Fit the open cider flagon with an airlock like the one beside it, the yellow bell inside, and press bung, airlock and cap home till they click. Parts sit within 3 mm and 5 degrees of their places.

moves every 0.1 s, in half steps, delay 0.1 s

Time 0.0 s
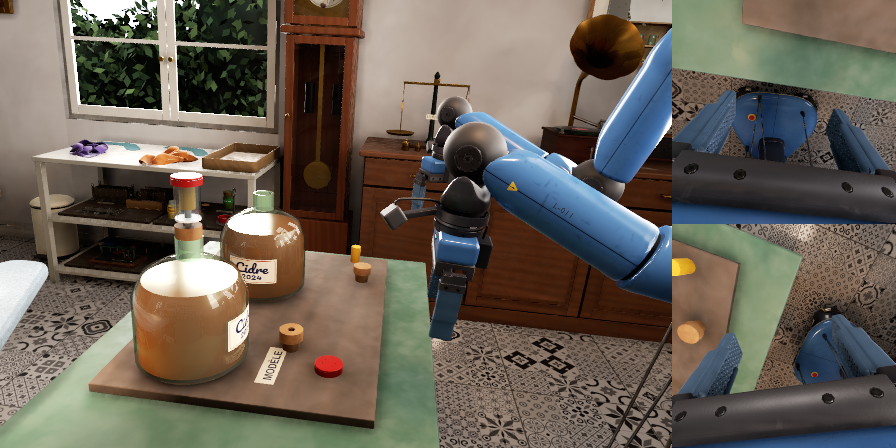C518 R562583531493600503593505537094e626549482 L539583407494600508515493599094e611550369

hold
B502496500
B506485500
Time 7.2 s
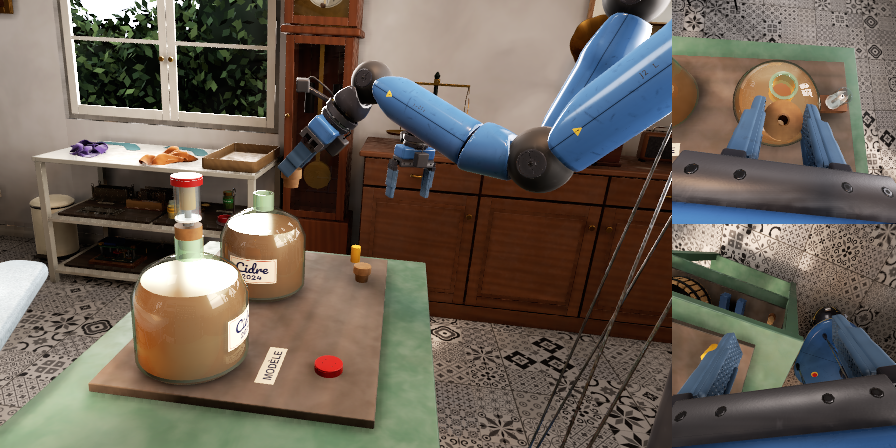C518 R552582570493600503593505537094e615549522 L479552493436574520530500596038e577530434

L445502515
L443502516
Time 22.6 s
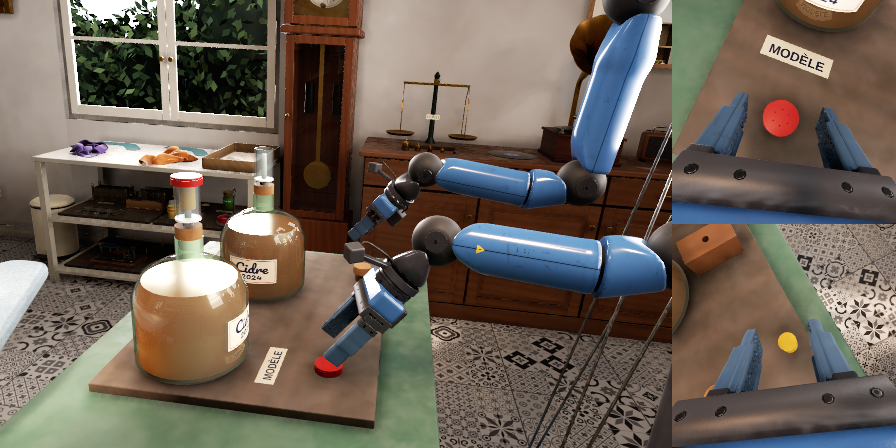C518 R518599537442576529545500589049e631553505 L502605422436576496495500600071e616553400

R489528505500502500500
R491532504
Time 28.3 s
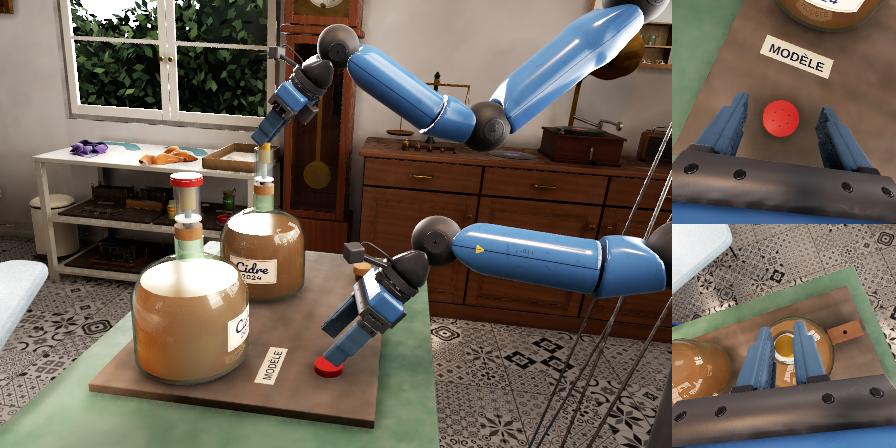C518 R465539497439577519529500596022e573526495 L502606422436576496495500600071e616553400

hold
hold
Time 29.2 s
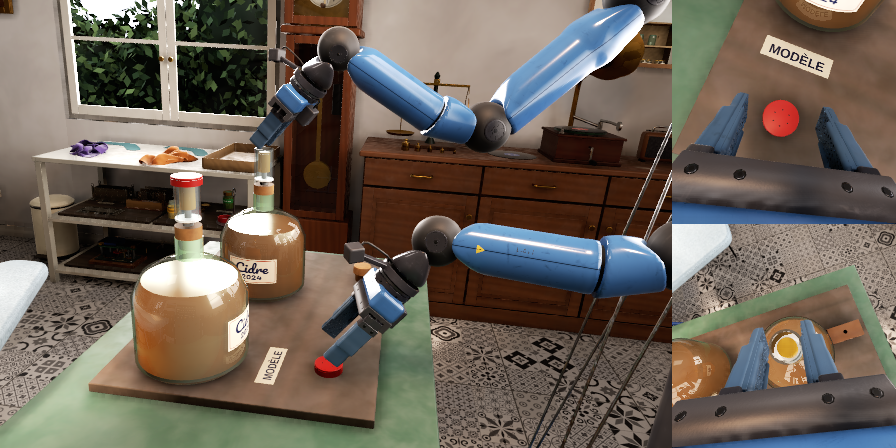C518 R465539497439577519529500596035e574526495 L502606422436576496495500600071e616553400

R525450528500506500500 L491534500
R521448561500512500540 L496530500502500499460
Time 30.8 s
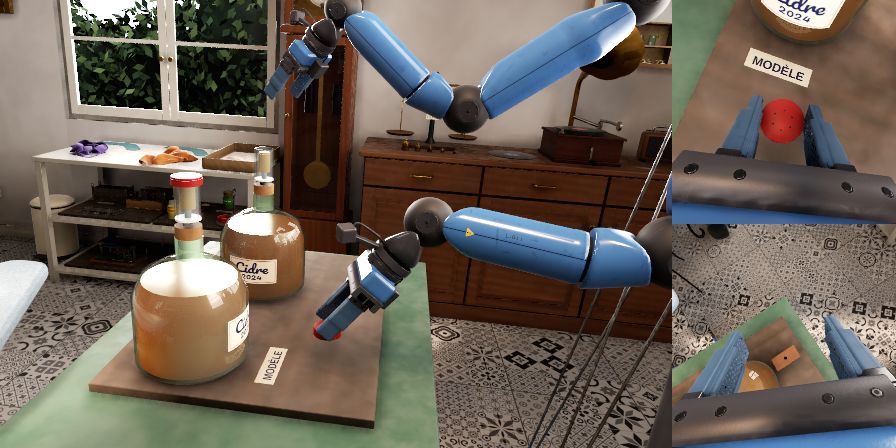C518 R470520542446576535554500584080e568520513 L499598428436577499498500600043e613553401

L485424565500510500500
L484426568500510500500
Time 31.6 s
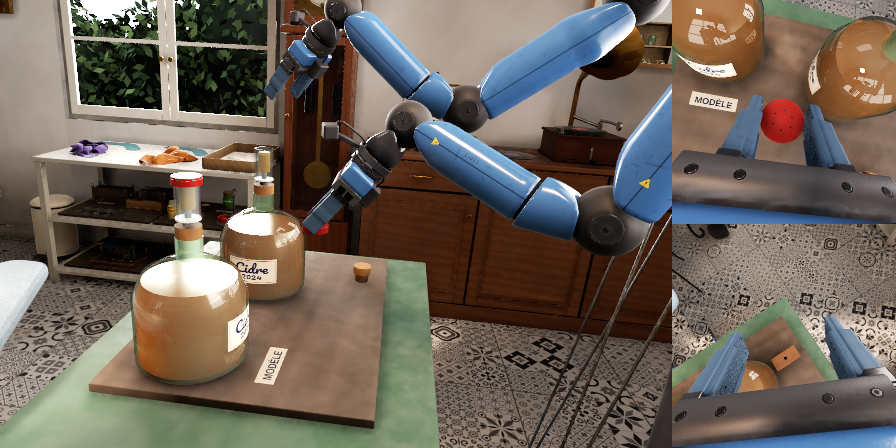C518 R470520543446576535554500584080e568520513 L492565459436576508513500599043e596547414

L481432571502512499500
L481432571502510499500
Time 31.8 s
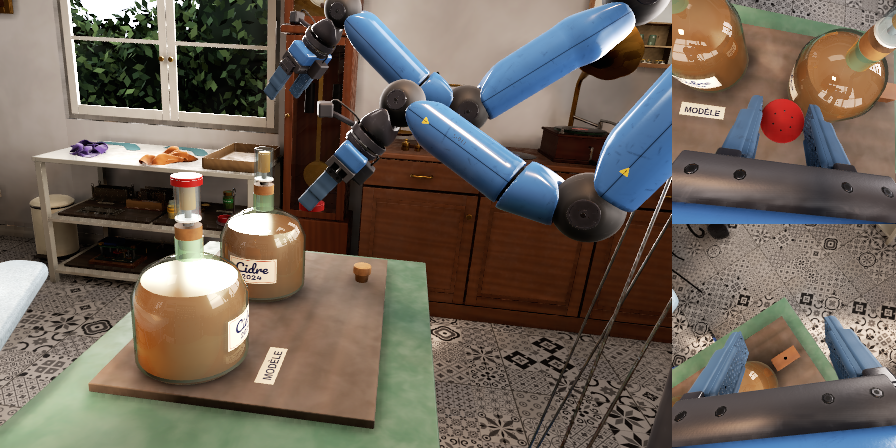C518 R470520543446576535554500584080e568520513 L490558467437577511517500598043e590544419

L478432570500510500500
L476434569500510500500
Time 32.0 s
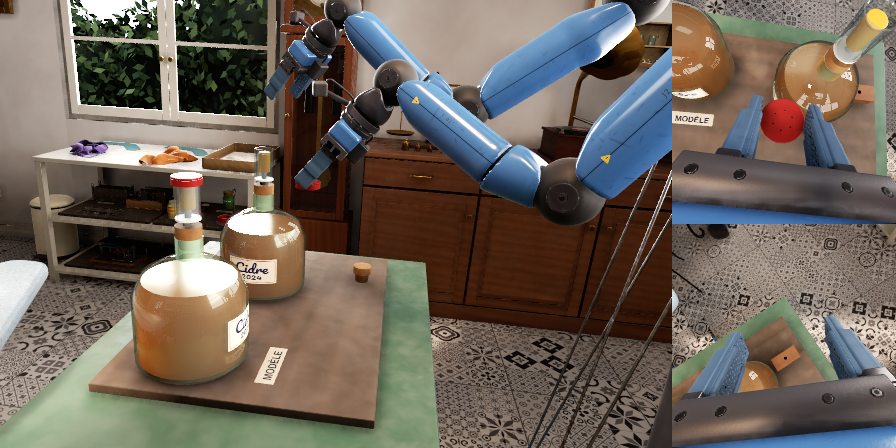C518 R470520543446576535554500584080e568520513 L487550475437577514521500598043e585540424

L471438569500510500500
L467442565500508500500
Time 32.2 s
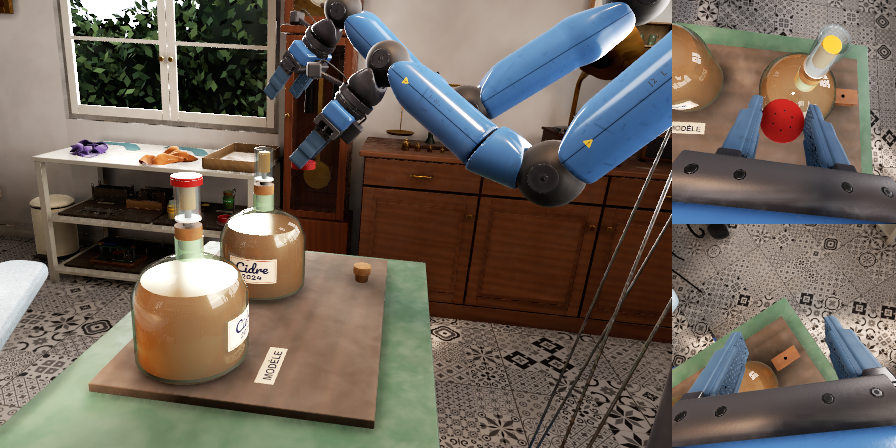C518 R470520543446576535554500584080e568520513 L484543483438577516525500597043e580534430

L471456550500506500500
L478470533501504502500
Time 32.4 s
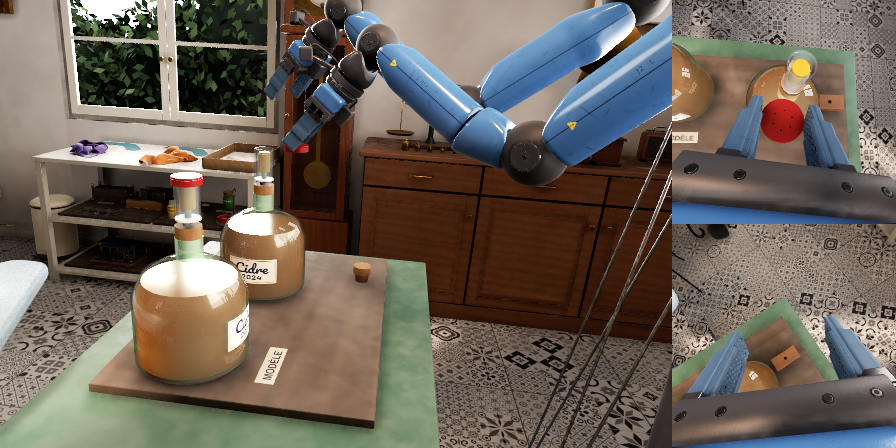C518 R470520543446576535554500584080e568520513 L480537490439577517527500596043e575528435

L488484517
hold
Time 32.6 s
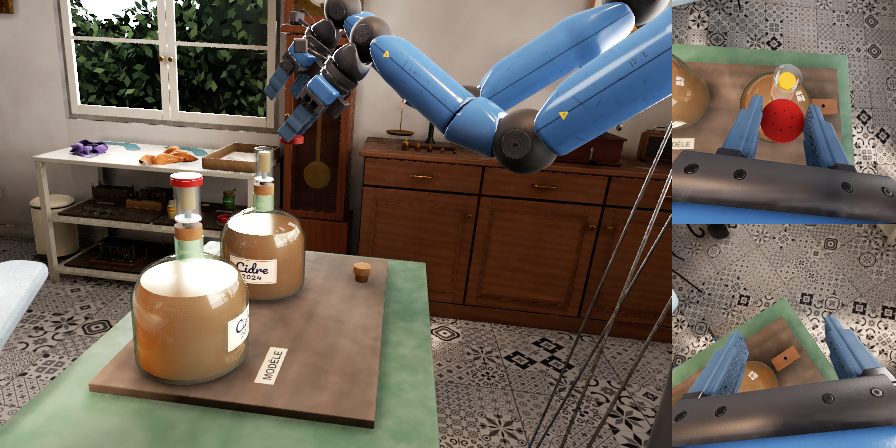C518 R470520543446576535554500584080e568520513 L478535493438577518528500596043e572524438

hold
hold
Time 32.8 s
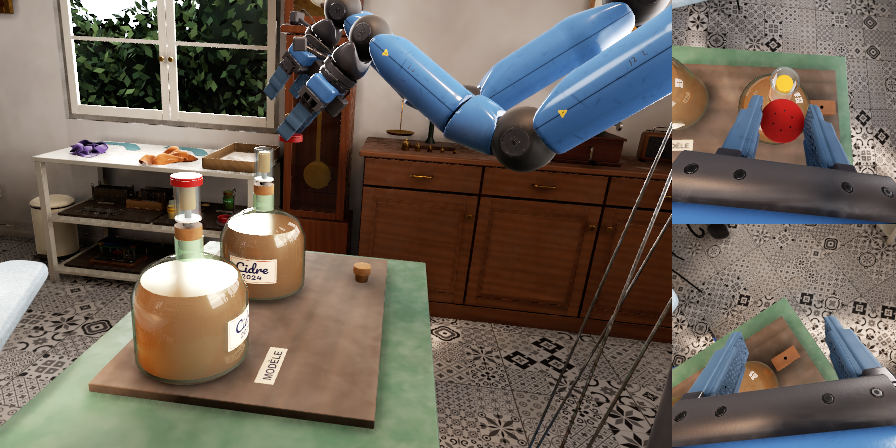C518 R470520543446576535554500584080e568520513 L478534493438576518528500596043e572524438

L472502507500502500500
L445504515
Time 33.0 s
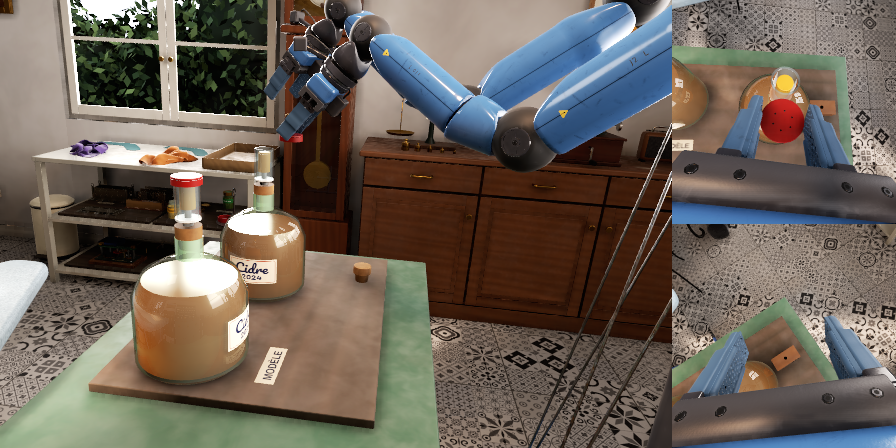C518 R471520543446576535554500584080e568520513 L478535493438576519529500596043e572524438

L443502516
L455506513
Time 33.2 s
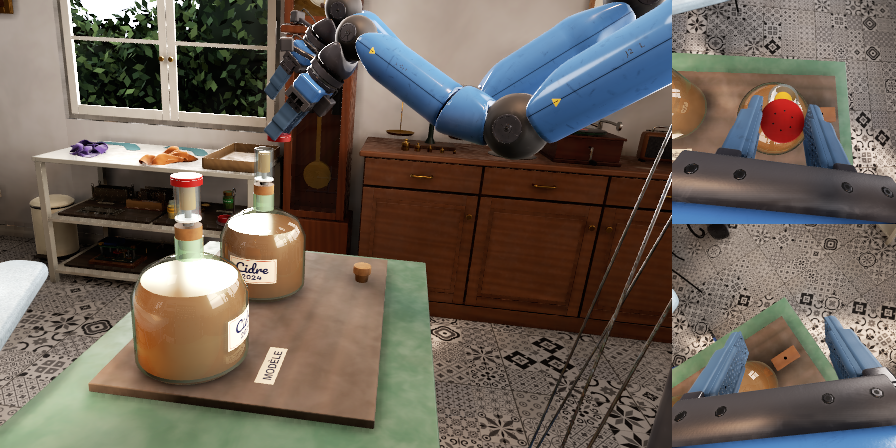C518 R471520543446576535554500584080e568520513 L471535495439577519529500596043e568519439

L472510507500500500500
L487514504
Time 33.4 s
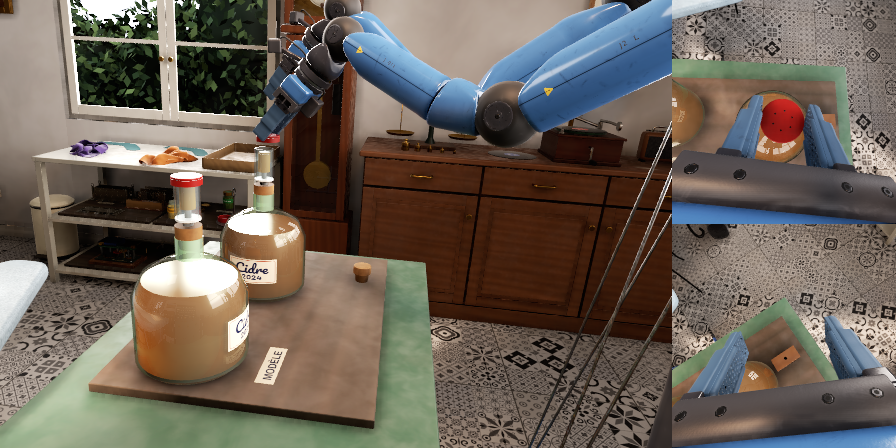C518 R470520543446576535554500584080e568520513 L466536496439577519529500596043e565515440

L496516502
L500520500
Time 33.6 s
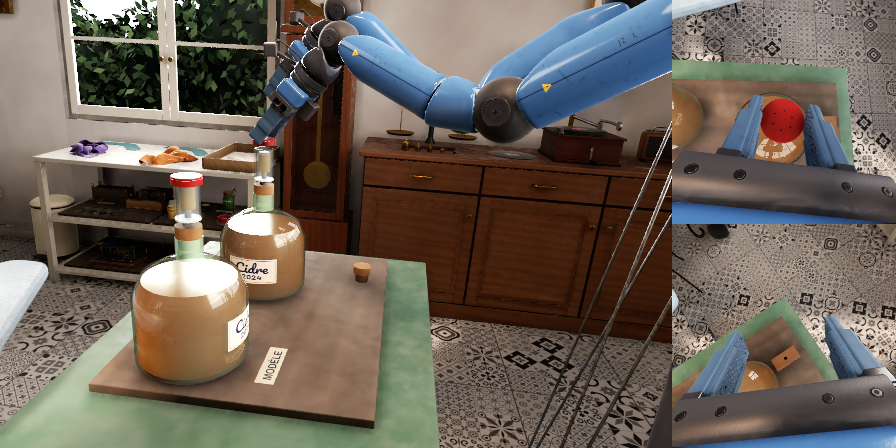C518 R470520543446576535554500584080e568520513 L465538497439577519529500596043e564514441

L500522500
L500524500499500498500
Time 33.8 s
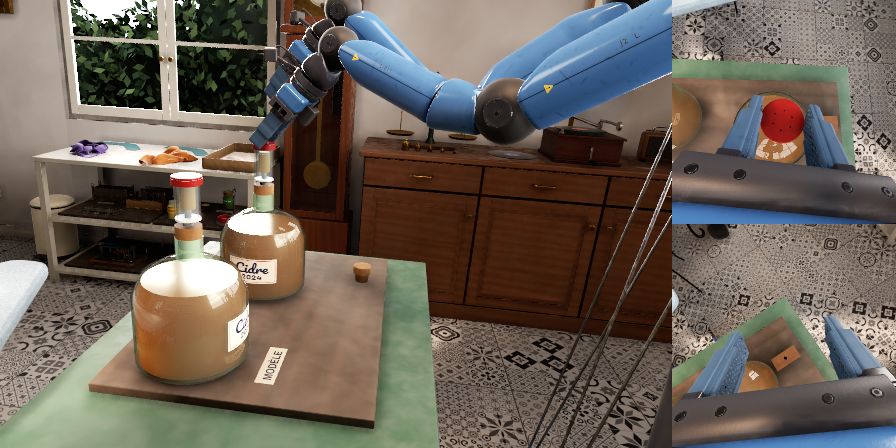C518 R471520543446576535554500584080e568520513 L465540497439577519529500596043e564514441

L500526500498500496500
L502532499497500493500
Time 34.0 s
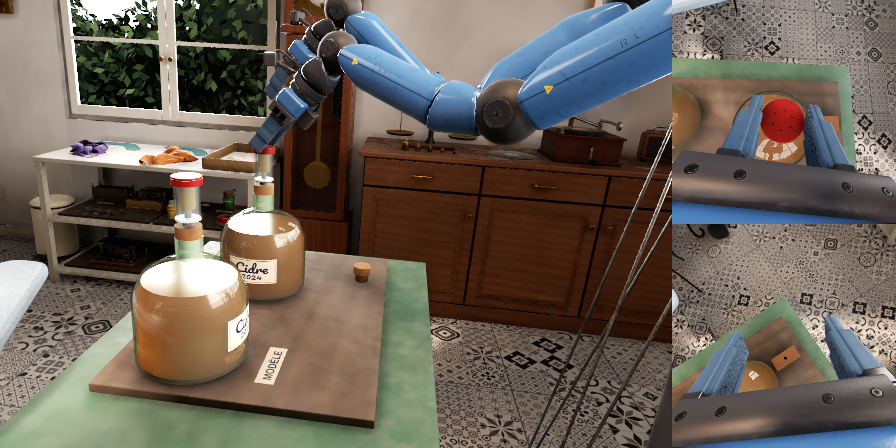C518 R471520543446576535554500584080e568520513 L465542497439577519529500596043e564514440

L500544500496500491500
L499552498494500492500
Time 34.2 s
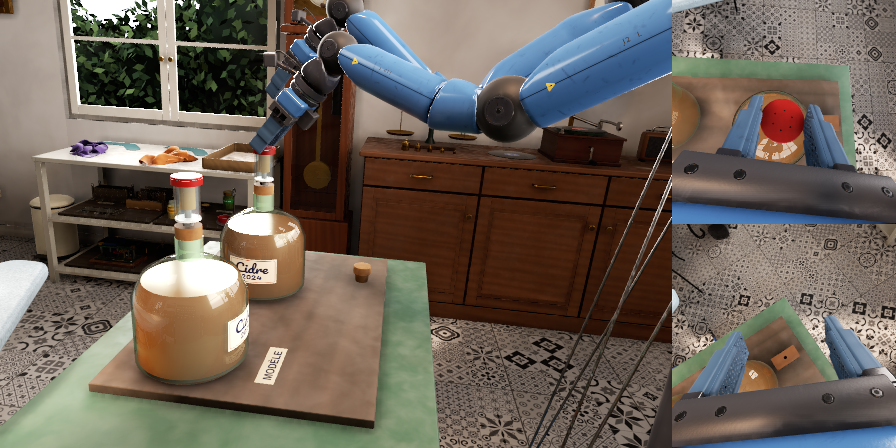C518 R471519542446576535554500584080e568520513 L465542497439577519529500596043e564513441

L499554498
L499552498
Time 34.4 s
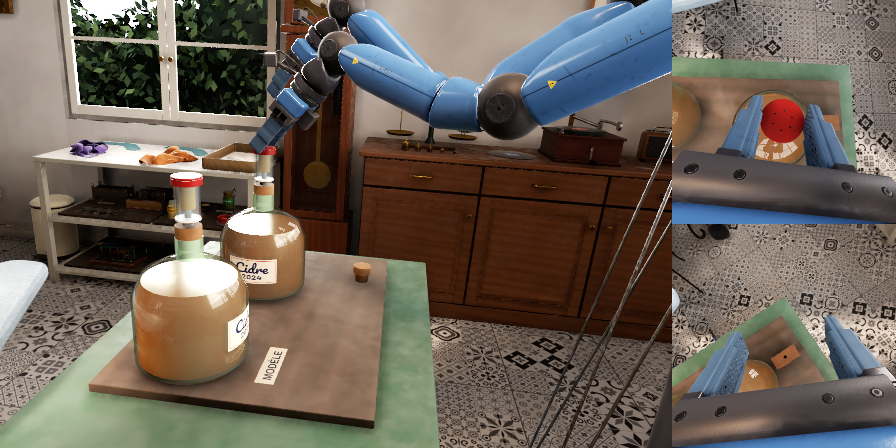C518 R472519542445576535554500584080e568520513 L465542497439577518529500596044e563513441

L499536498497500493500
L499518498500500496500
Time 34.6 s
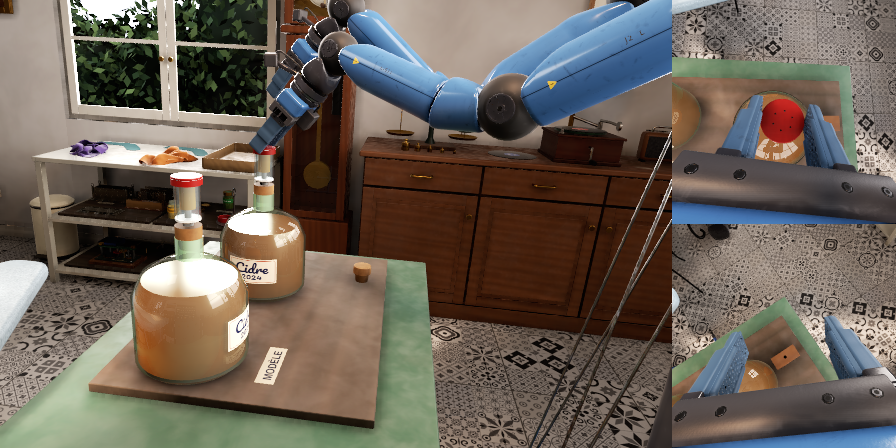C518 R472519542445576535554500584080e568520513 L465542497439577518529501596044e564513441

L499506498501500497500
L502496499500500500500
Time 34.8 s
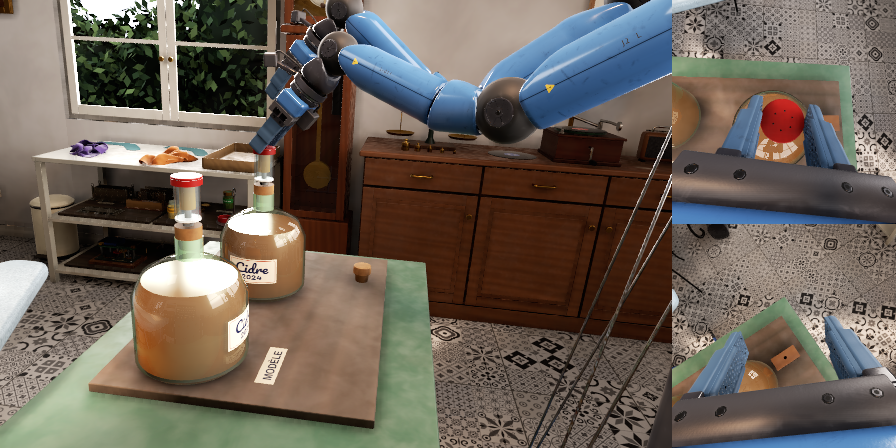C518 R471520543446576535554500584080e568520513 L465542497439577519529500596044e564514441

L502492499
hold
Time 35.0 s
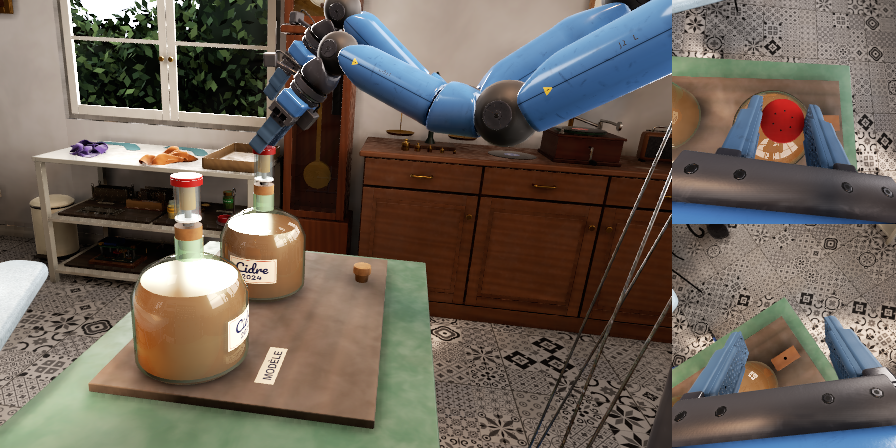C518 R470520543446577535554500584080e568520513 L465542497439577518529500596044e564515440

hold
hold
L502492499501500502517
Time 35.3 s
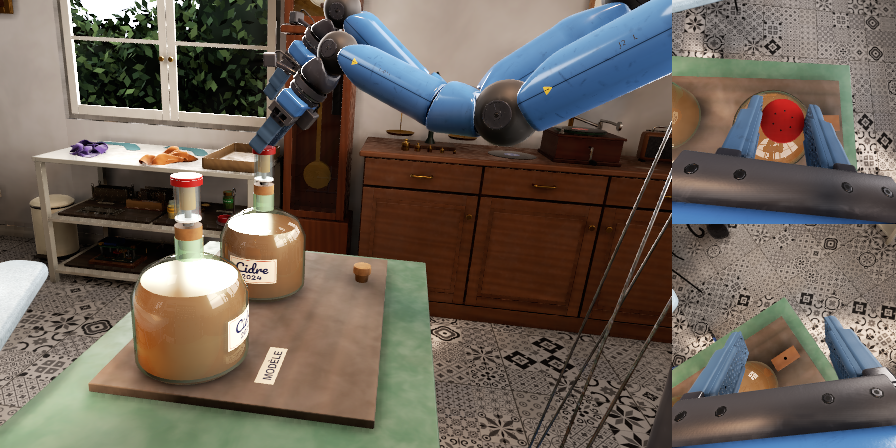C518 R470520543446576535554500584080e568520513 L465542497439577518529500596044e564515440

hold
hold
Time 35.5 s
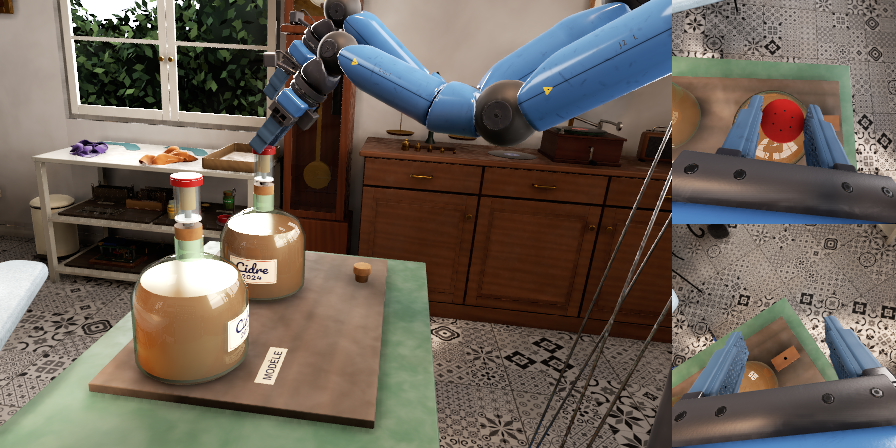C518 R470520543446576535554500584080e568520513 L465542497439577519529500596044e565515440

hold
hold
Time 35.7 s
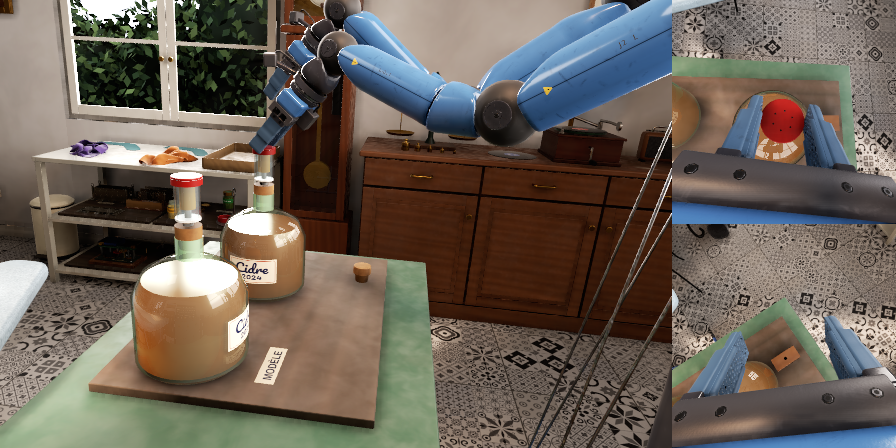C518 R470520543446577535554500584080e568520513 L465541497439577519529500596048e565515440

hold
L504502498
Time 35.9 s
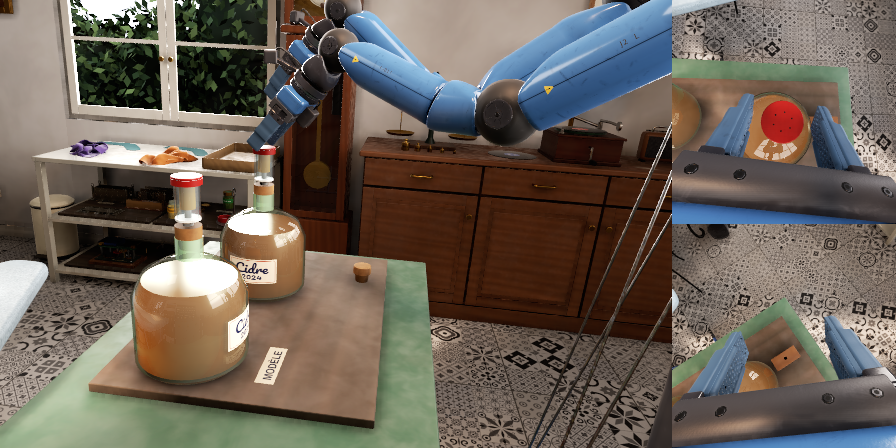C518 R470520543446576535554500584080e568520513 L465540496438576519529500596061e564514440

L508488498
L520474495
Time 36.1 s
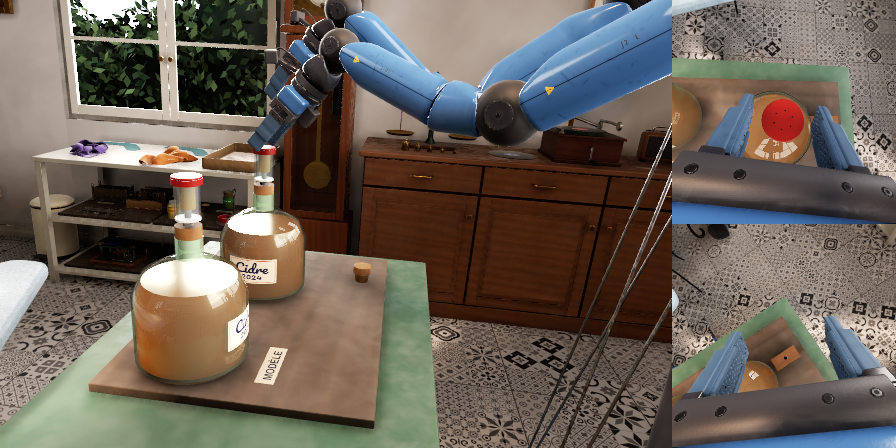C518 R470520543446576535554500584080e568520513 L465540496438576519529500596061e565515440

L543468493
L564470489499500498524
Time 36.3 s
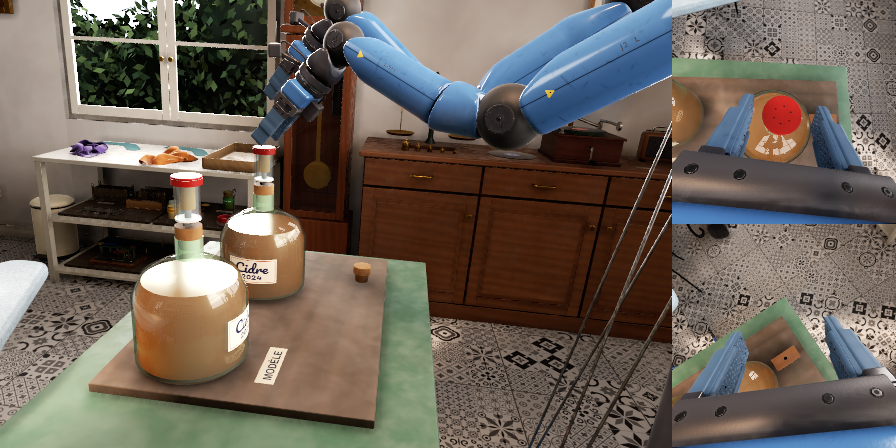C518 R470520543446577535554500584080e568520513 L468537496438576519529500596061e565516440

L578482491
L585498492500502500500
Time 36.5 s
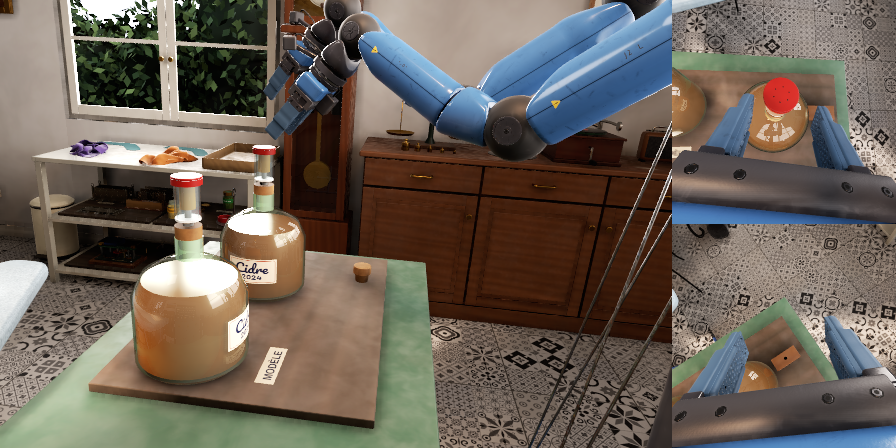C518 R470520543446577535554500584080e568520513 L476533495439577519529500596061e569520439

L582510491
L575512495
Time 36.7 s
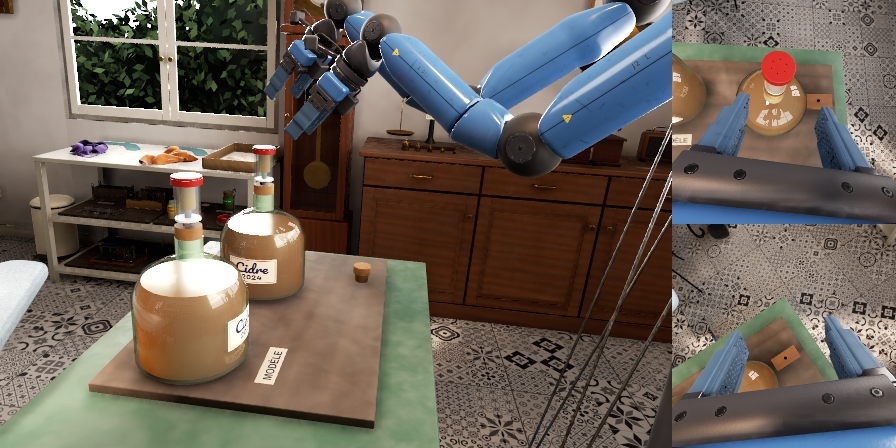C518 R471520543446576535554500584080e568520513 L485534494439576520530500595076e574526438

R500500500 L560512496
L543508497
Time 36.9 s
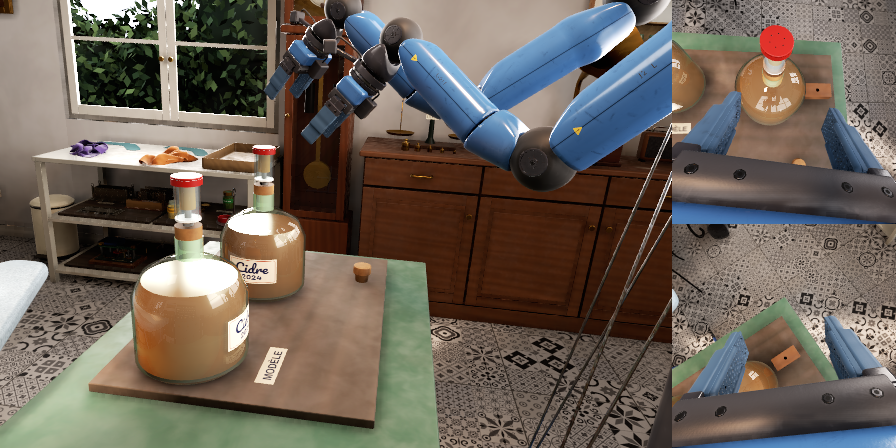C518 R470520543446576535554500584080e568520513 L493535493439576520530500595085e580530437

L521504499
hold
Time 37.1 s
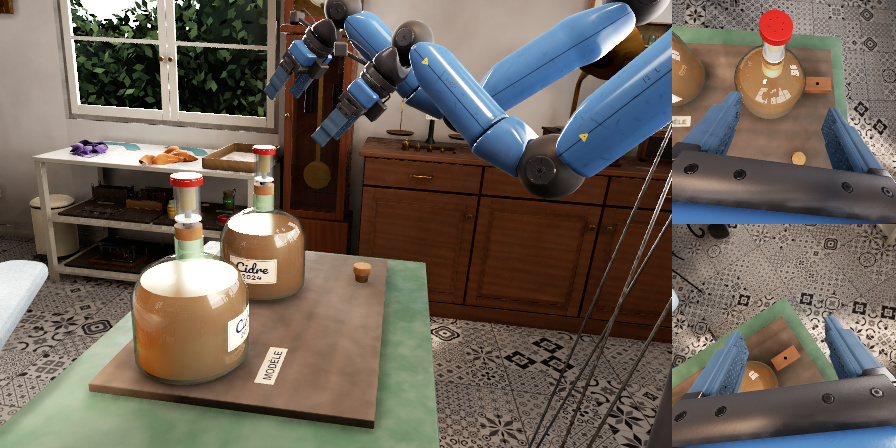C518 R471520543446576535554500584080e568520513 L497536493439577519530500595085e583533436

hold
L500500500
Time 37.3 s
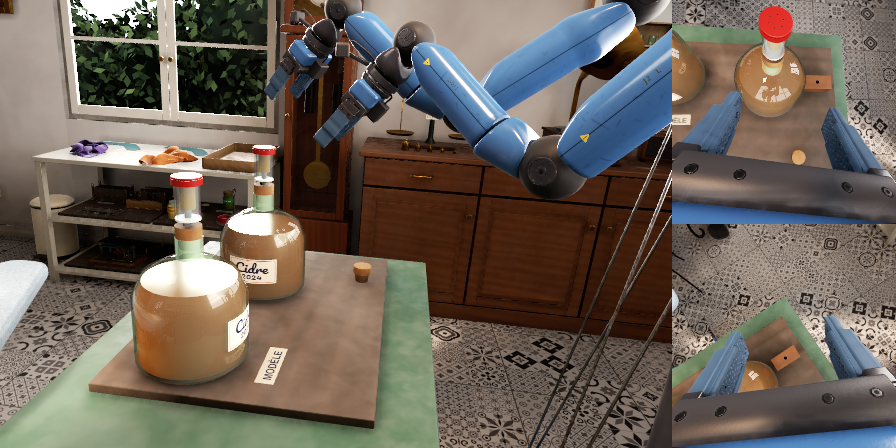C518 R471520543446576535554500584080e568520513 L497536493439577519530500595085e583533436

hold
hold
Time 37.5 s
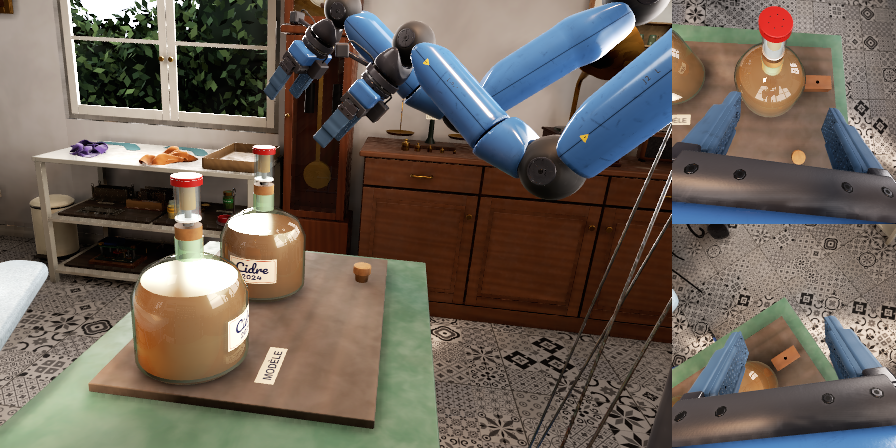C518 R470520543446576535554500584080e568520513 L497536493439577519530500595085e583533436

hold
hold
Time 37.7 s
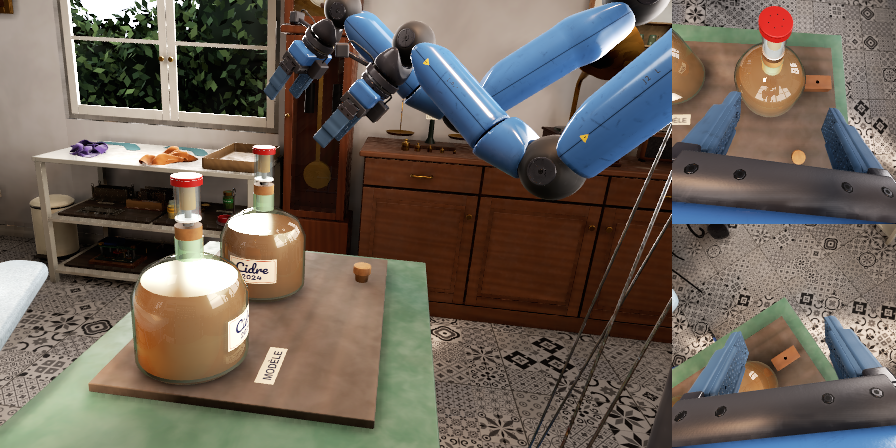C518 R470520543446576535554500584080e568520513 L497536493439577519530500595085e583533436

hold
hold
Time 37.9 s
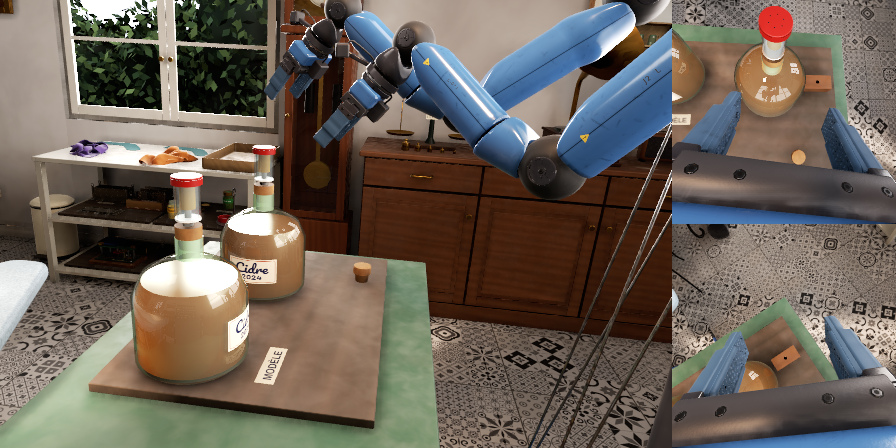C518 R471520543446576535554500584080e568520513 L497536493439577519530500595085e583533436

hold
hold
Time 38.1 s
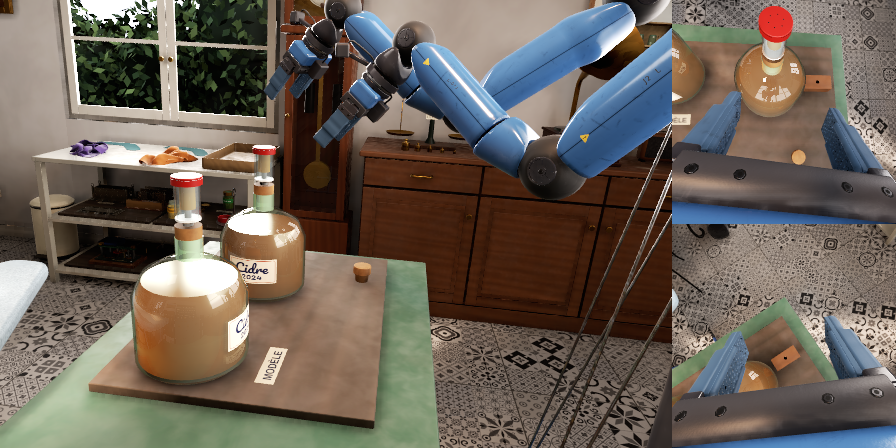C518 R470520543446576535554500584080e568520513 L497536493439577519530500595085e583533436

done
